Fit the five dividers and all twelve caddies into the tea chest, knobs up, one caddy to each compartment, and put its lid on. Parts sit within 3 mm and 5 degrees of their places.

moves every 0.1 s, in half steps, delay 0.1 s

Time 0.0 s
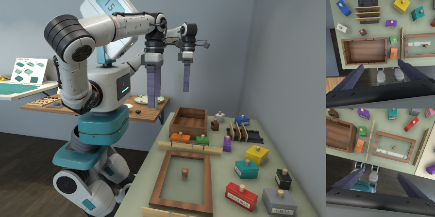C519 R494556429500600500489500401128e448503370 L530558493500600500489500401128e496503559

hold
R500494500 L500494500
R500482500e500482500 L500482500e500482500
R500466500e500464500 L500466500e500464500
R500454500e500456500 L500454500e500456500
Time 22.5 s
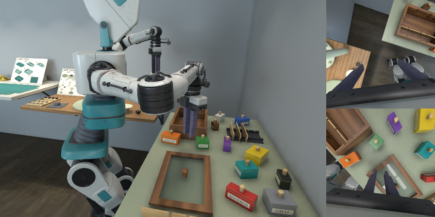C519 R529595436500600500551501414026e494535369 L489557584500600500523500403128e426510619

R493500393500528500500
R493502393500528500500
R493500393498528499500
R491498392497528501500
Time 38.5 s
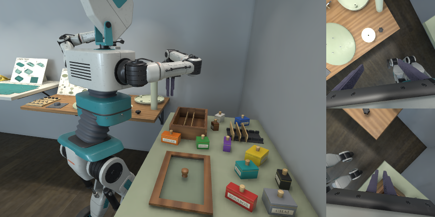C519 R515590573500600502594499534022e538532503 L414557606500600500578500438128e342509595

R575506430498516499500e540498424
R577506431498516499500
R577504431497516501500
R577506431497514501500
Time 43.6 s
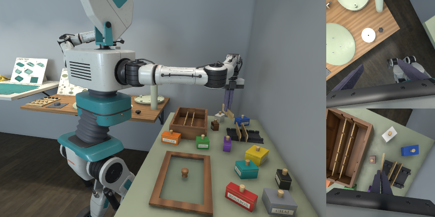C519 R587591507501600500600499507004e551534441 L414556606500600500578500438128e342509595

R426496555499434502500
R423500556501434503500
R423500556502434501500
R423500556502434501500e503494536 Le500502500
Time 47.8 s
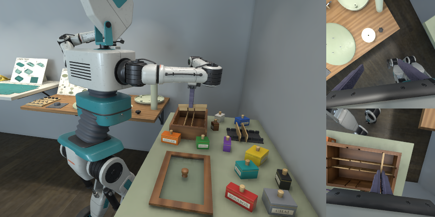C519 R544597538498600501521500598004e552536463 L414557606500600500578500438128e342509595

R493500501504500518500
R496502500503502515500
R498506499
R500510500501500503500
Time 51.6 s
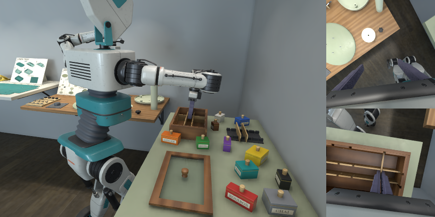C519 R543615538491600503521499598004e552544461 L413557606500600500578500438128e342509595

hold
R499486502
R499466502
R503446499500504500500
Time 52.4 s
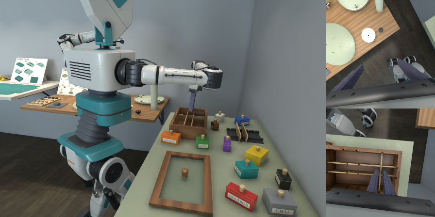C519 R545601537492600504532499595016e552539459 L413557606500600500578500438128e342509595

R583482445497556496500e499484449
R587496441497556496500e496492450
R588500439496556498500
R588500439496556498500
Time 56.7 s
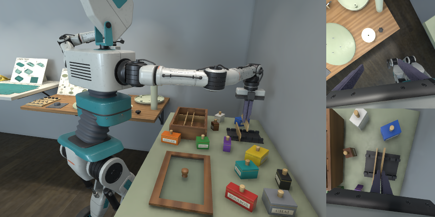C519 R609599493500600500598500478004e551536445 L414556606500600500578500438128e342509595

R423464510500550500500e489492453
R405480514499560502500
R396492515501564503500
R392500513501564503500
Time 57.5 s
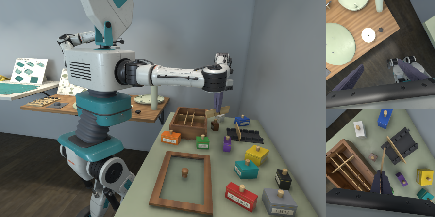C519 R570590498501600499547499412004e546535428 L414557606500600500578500438128e342509595

R393502516501566503500
R396506514501564503500
R410516514501554503500e503496506 Le498500499
R429524513501542503500
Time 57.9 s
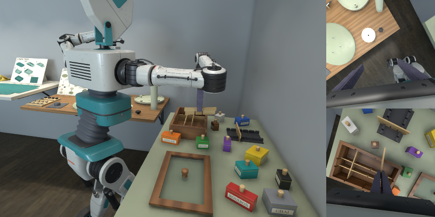C519 R547590501501600499500499400004e546535427 L414557606500600500578500438128e342509595

R455530507501524503500
R478532502501510503500
R493520501
hold
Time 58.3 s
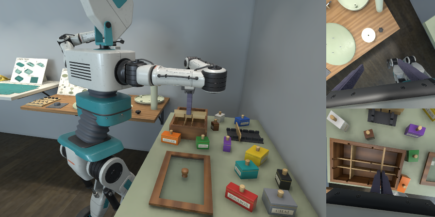C519 R536596503500600500479500402004e547535429 L414557606500600500578500438128e342509595

hold
R502504501499500497500
R503508499498500495500
R503512499499500493500
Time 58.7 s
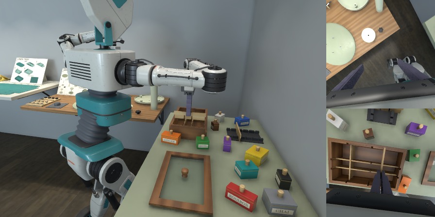C519 R536598503501600499479500402004e547535429 L414557606500600500578500438128e342509595

R500516500499500493500
R500518500
R500518500
R500516500
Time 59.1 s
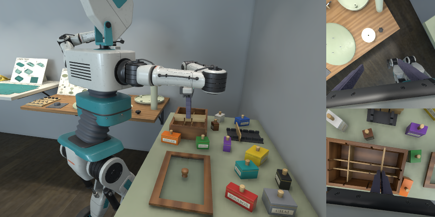C519 R536602503505600499479500402004e547536430 L414557606500600500578500438128e342509595

R500514500
R499510502
R497506501
R497504501
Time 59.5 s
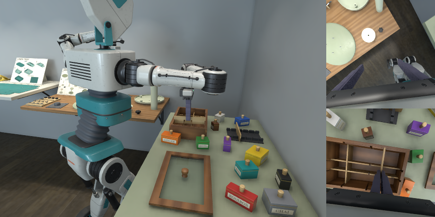C519 R536604503505600499479500402004e547537430 L414557606500600500578500438128e342509595

R497504501
R497508501501500503500
R497510501
R497510501501500503500
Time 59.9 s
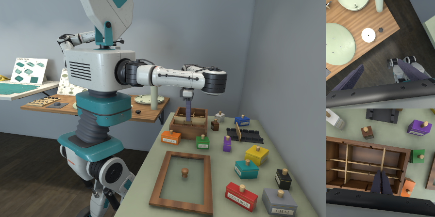C519 R536605503504600499479500402004e547537429 L414557606500600500578500438128e342509595

R497512501502500505500
hold
hold
hold
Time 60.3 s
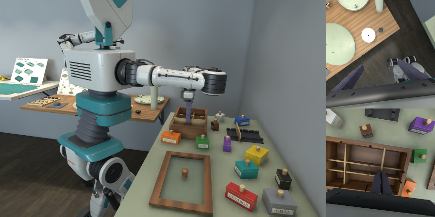C519 R536607503502600500479500402004e547537429 L414557606500600500578500438128e342509595

R497508501
R496516500
R496520500
R496520500
R496518500
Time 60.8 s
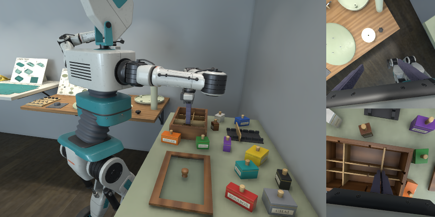C519 R536609503502600500479500402004e547538428 L414557606500600500578500438128e342509595

R497518501
R497520501
R498520499501500503500
R498516499
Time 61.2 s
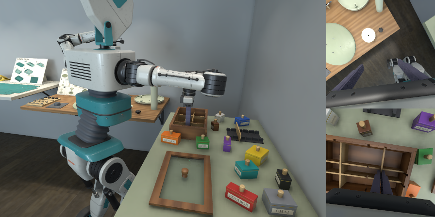C519 R536614503502600500479500402004e547539429 L414557606500600500578500438128e342509595

R498512499
hold
hold
R498506499499500502512
hold
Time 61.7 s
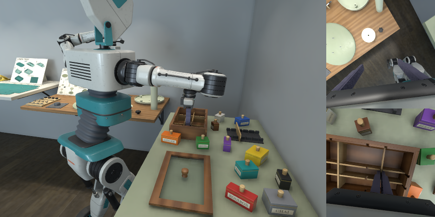C519 R536615503500600500479501402004e546539428 L413557606500600500578500438128e342509595

hold
R500506500500500500500
R502496501
R500476500
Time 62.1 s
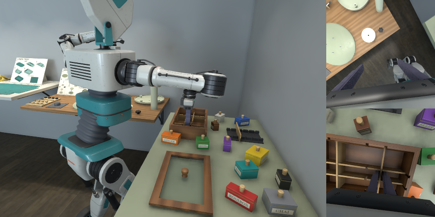C519 R536616503500600500479500402016e547540429 L414557606500600500578500438128e342509595

R500456500500498500500
R500438500500490500500
R507426499500480500506
R532434495500464500500
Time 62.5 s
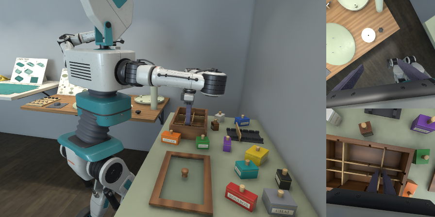C519 R536607503500600501482501402016e546538428 L414557606500600500578500438128e342509595

R561450493500450500500
R584472489497442501500
R599488486498436499500
R604496485500432500500
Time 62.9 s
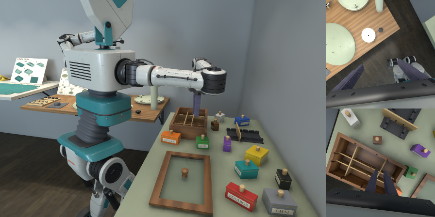C519 R548596501500600500516500401022e546536426 L414557606500600500578500438128e342509595

R606500486500432500500e503494506 Le500500500
R605502487499432497500
R607502488500432496500
R606504486499432497500
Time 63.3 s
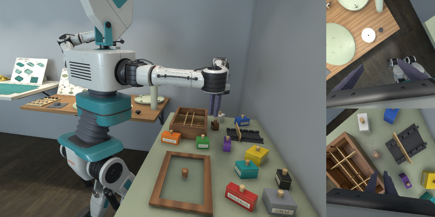C519 R571595498499600500563501422022e546535428 L414557606500600500578500438128e342509595

R606506486499432497500
R595510489499440497500
R581514490499450497500
R561518493500464496500
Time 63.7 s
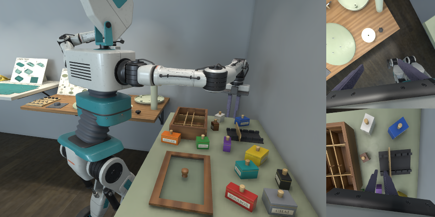C519 R594597495498600500592501461022e549536436 L414557606500600500578500438128e342509595

R541518495500480496500
R520512497499492497500
hold
R502502501
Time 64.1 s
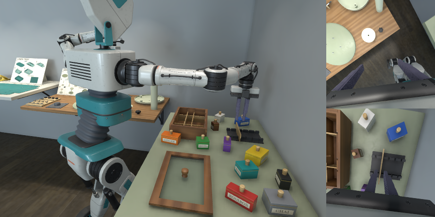C519 R603600494499600500598501479022e550537441 L414557606500600500578500438128e342509595

hold
R500504500
R500520500
R500540500
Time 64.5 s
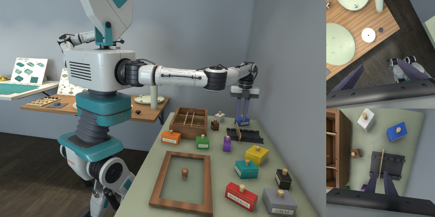C519 R603600494500600500598500479022e550537441 L414557606500600500578500438128e342509595

R500556500e500510500
R500564500e498510499
R500554500
R500538500
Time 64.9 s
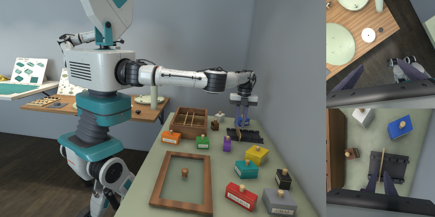C519 R603611494500600500598500479022e550539441 L414557606500600500578500438128e342509595

R502518501
hold
R500500500
hold
R500500500500500500478
hold
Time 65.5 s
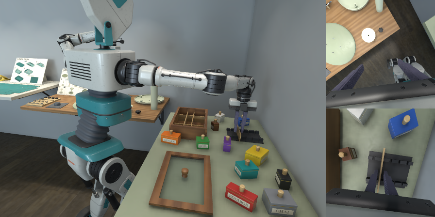C519 R603617494500600500598500479022e550541441 L414557606500600500578500438128e342509595

hold
hold
hold
hold
R501498498
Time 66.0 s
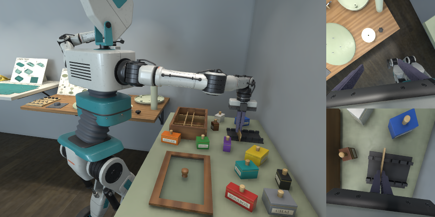C519 R603617494500600500598500479004e550541441 L414557606500600500578500438128e342509595

R501486498
R500472500
R500460500
R500452500
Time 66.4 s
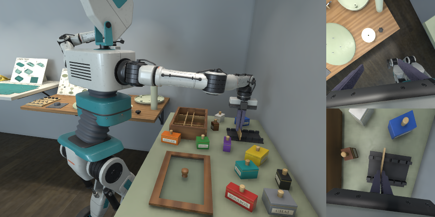C519 R603614494500600500598500479004e550540441 L414557606500600500578500438128e342509595

R495436502
R488424505500502500500
R473430508500516500500
R456444514500532500500
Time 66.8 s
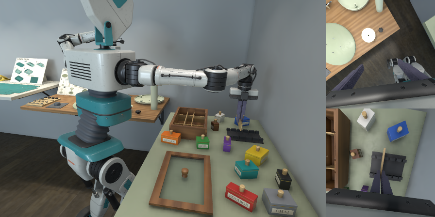C519 R602600494500600500598500478004e550536440 L414557606500600500578500438128e342509595

R437462520499548502500
R422474525501558503500
R411488529501564503500e492492482
R406498530501566503500
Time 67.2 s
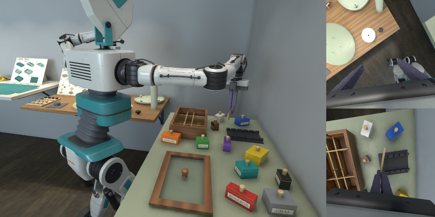C519 R589590498501600500585499447004e549535435 L414557606500600500578500438128e342509595

R405500532501566503500
R406502530500568504500
R406502530501568503500
R405502532501568503500
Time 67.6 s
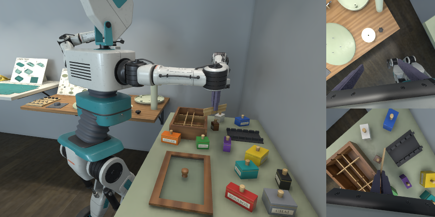C519 R569590505501600500548499412004e548534433 L414557606500600500578500438128e342509595

R406502530501566503500
R411506529501562503500
R424516526501554503500e504496525
R438526521501542503500
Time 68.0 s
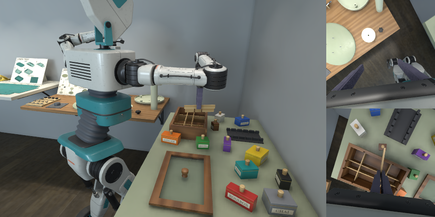C519 R548590511501600500500500400004e550534437 L414557606500600500578500438128e342509595

R463530514501526503500
R484530505
R495520502500502500500
hold
